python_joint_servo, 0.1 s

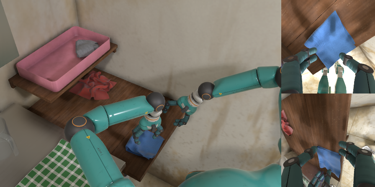R joints 120 58 -117 101 -77 23 15, 566 -81 899, 31 45 -84, -62 -57 -54, 55, tips 0 -37 145, 12 35 147, -12 36 146. L joints 101 43 -79 99 -96 87 -10, 486 62 890, 9 9 -99, 3 -100 -8, 58, tips 0 38 145, 12 -37 146, -12 -37 146. Torso joints 444. Base. Camera -221 311 1848, 70 -22 -68, -28 -96 2
right.servo_j([2.093, 1.018, -2.039, 1.763, -1.347, 0.409, 0.262])
right.gripper.move(0.055)
right.move_thumb(0.000, -0.037, 0.145)
right.move_index(0.012, 0.035, 0.147)
right.move_middle(-0.012, 0.036, 0.146)
left.servo_j([1.768, 0.745, -1.375, 1.723, -1.679, 1.522, -0.179])
left.gripper.move(0.058)
left.move_thumb(0.000, 0.038, 0.145)
left.move_index(0.012, -0.037, 0.146)
left.move_middle(-0.012, -0.037, 0.146)
torso.move(0.444)
base.move(0.000, 0.000, 0.000)

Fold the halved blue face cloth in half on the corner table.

right.servo_j([2.078, 1.025, -2.027, 1.770, -1.337, 0.400, 0.244])
right.gripper.move(0.056)
right.move_thumb(0.000, -0.037, 0.146)
right.move_index(0.012, 0.036, 0.147)
left.servo_j([1.776, 0.737, -1.375, 1.748, -1.697, 1.560, 0.127])
left.move_middle(-0.012, -0.037, 0.147)
